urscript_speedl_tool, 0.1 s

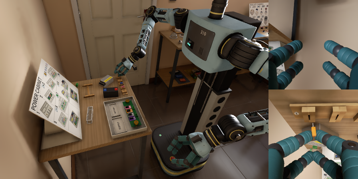R -109 676 1001, -71 67 -21, 29 0 -96, 0, tips 18 -7 129, 19 8 131, -19 4 130, -19 -5 130. L 167 581 313, -76 64 -11, 14 0 -99, 30, tips 19 23 131, 19 -23 131, -19 -24 131, -19 23 131. Base. Camera 733, 1 64 77, 100 -2 0

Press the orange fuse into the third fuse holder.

speedl(in_tool([-0.059, 0.257, -0.026, -0.07, -0.02, 0.01]), a=5) # right
rq_move(255) # right
set_thumb([0.000, 0.000, 0.000]) # right
set_index([0.000, 0.000, 0.000]) # right
set_middle([0.000, 0.000, 0.000]) # right
set_ring([0.000, 0.000, 0.000]) # right
speedl(in_tool([0.000, 0.000, 0.000, 0.00, 0.00, 0.00]), a=5) # left
rq_move(186) # left
set_thumb([0.000, 0.000, 0.000]) # left
set_index([0.000, 0.000, 0.000]) # left
set_middle([0.000, 0.000, 0.000]) # left
set_ring([0.000, 0.000, 0.000]) # left
set_base([0.000, 0.000, 0.00])
